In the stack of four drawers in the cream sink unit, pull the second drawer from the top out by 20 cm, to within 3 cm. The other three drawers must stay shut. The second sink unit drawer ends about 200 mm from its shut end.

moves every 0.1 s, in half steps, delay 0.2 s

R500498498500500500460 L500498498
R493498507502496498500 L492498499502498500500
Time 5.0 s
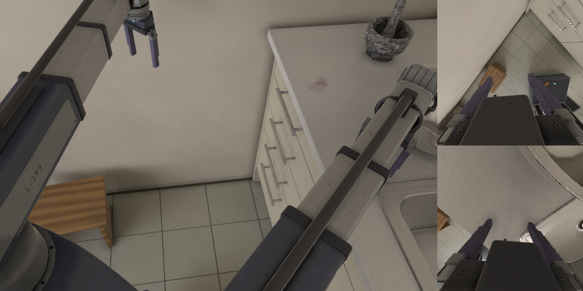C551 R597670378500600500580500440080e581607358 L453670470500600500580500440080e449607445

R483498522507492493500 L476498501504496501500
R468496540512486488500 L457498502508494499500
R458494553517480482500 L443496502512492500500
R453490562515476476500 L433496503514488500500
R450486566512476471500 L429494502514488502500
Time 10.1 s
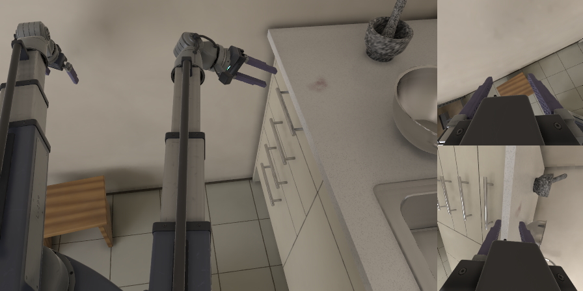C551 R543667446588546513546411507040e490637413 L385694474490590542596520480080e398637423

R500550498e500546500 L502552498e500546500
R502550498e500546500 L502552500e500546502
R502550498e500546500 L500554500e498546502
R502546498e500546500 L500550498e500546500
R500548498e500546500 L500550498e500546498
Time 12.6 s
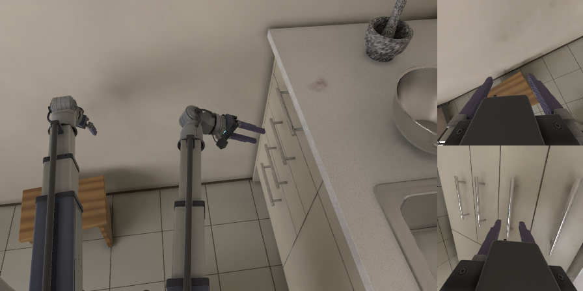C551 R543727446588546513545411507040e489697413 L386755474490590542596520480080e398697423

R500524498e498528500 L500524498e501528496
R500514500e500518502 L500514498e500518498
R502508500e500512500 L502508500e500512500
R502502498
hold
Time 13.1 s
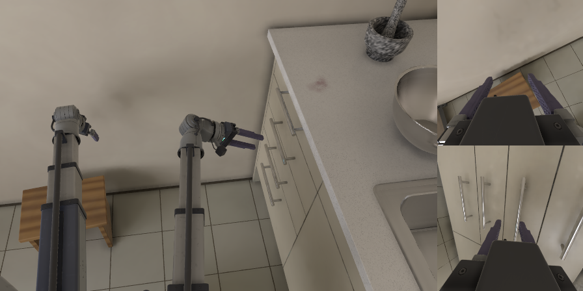C551 R543735446588545513544411507040e489706413 L385763474490590543596520480080e398706422

R500498498 L500496498
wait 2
R504496501500500498500
R521488507501500494500
R541482512501500492500
R559490512
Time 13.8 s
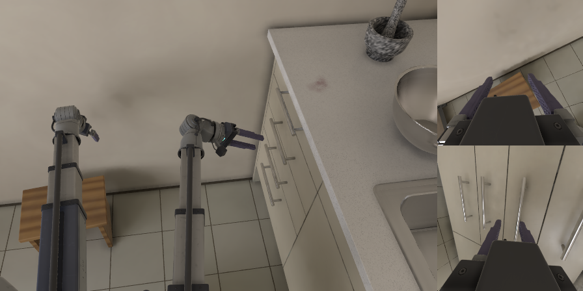C551 R545734447589544513543410507040e490707413 L386763474490590543596520480080e398707422

R565502511500500502500
R563512509499500506500
R552516507501500510500
R540516504501500508500
R528514502499500508500
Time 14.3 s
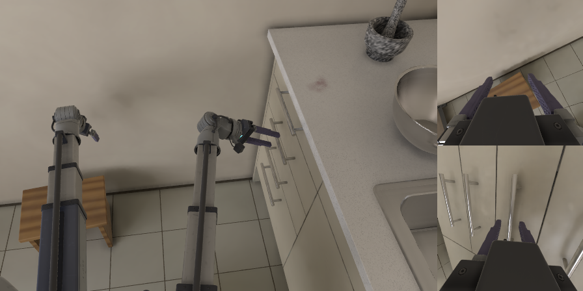C551 R559735450589545513544410507040e501707416 L386763474490590543596520480080e398707422

R518508501
R510504499499500504500
hold
hold
R500498500500500500460
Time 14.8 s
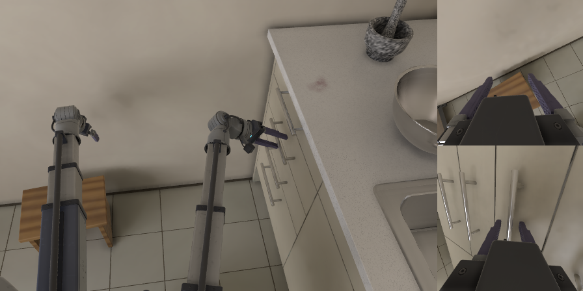C551 R564738450586549513549413507040e508707417 L386763474490590543596520480080e398707422

hold
hold
R502498498
hold
hold
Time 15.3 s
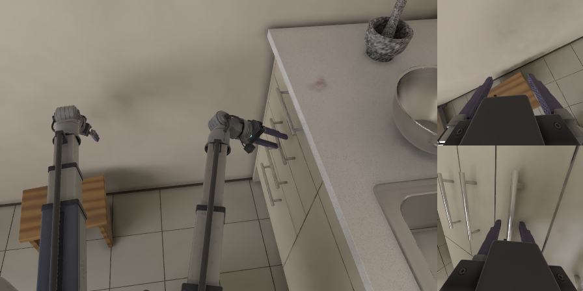C551 R564738450586549513549413507031e508707417 L386763474490590543596520480080e398707422

hold
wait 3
R500496498
R490496497
R477496495
R451496491
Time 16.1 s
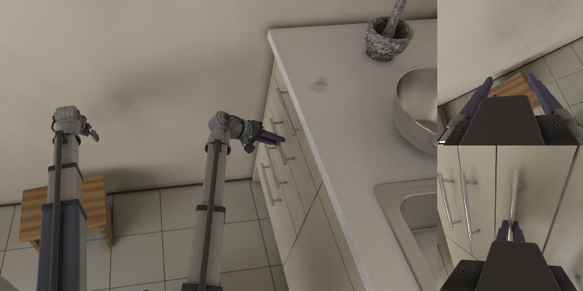C551 R564738450586550512549413507012e508707417 L386763474490590543596520480080e398707422

R425496488
R401496484
R395496483 L500496498
R391496483
R391496483
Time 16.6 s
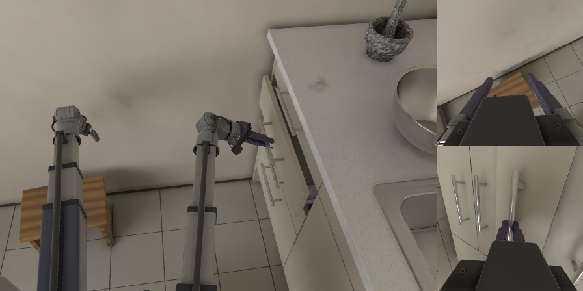C551 R549738448586550512549413507012e493707415 L385763474490590543596520481080e398707422

R393496483
R401496484 L498496498
R417496486
R433496489
R456496494
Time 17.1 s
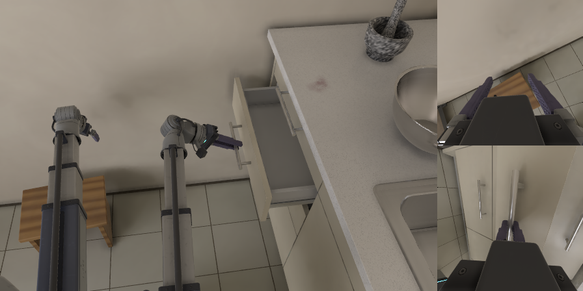C551 R523738444586550512549413507012e471707411 L386763474490590543596520480080e398707422

R472496496
R488496498
hold
hold
R498496500500500500528
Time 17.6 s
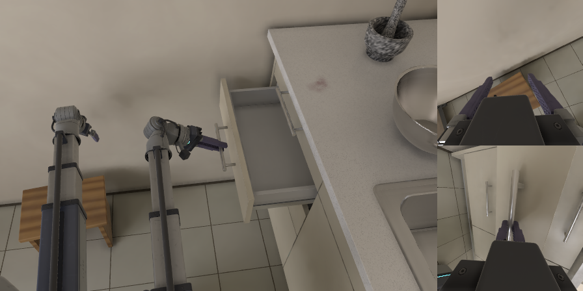C551 R515738443586550512549413507012e466707410 L385763474490590543596520480080e398707422

hold
hold
hold
hold
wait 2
R502498498
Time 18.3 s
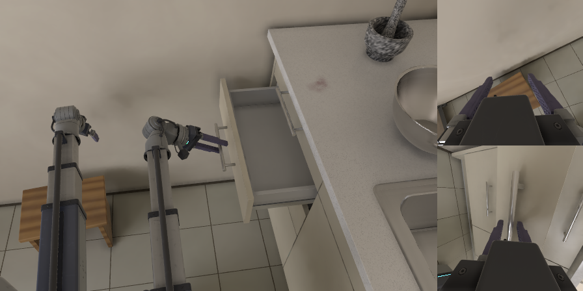C551 R514738443586549512549413507039e465707411 L385763474490590543596520481080e398707422

R500496498
R490492497501500496500
R476484497503500492500
R458478494503500490500
R443476490502500488500
R431478488501500490500
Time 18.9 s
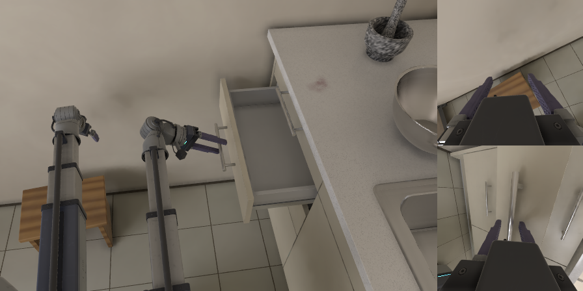C551 R512737443587547513547412507040e463707410 L385763474490590543596520480080e398707422

R431482488501500492500
R439488489501500494500
R453492491
R476496497 L502496500
R492498499
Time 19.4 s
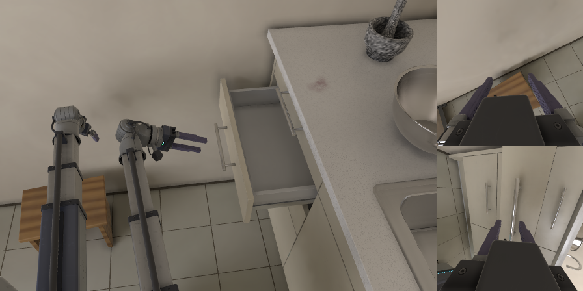C551 R494732440591540513540408505040e445707407 L385763474490590543596520480080e398707422

hold
hold
R502498498
hold
hold
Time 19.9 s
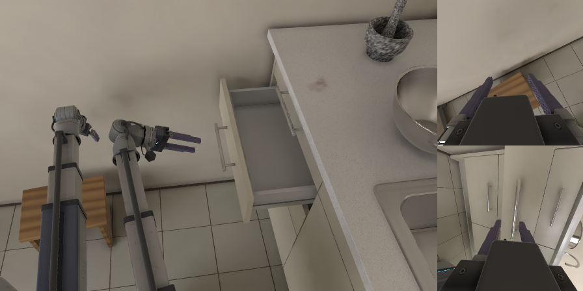C551 R492732440591540513540408506040e443707408 L386763474490590543596520481080e398707422

hold
hold
hold
hold
hold
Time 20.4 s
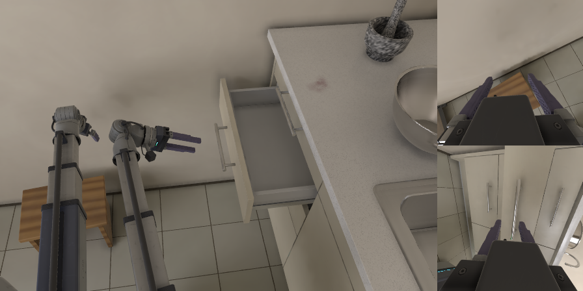C551 R492732440591540513540408506040e444707407 L386763474490590543596520481080e398707422

done
